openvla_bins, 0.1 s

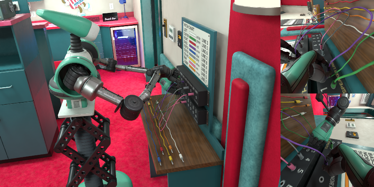R 248 -72 1541, 83 46 32, -13 -40 91, 3, tips 17 33 125, 16 58 126, 7 45 62, -10 42 56, -22 42 50. L 244 -5 1670, 84 45 32, -13 -40 91, 2, tips 15 -34 124, 16 -58 126, 7 -44 66, -10 -41 59, -22 -41 54. Base. Camera 1638, -8 -91 -41

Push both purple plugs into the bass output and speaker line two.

128 128 128 128 128 128 13 128 126 128 128 129 128 128 128 128 128 128 128 128 128 128 128 128 128 128 128 128 34 128 128 128 128 127 128 128 128 128 128 128 128 127 128 129 128 128 128
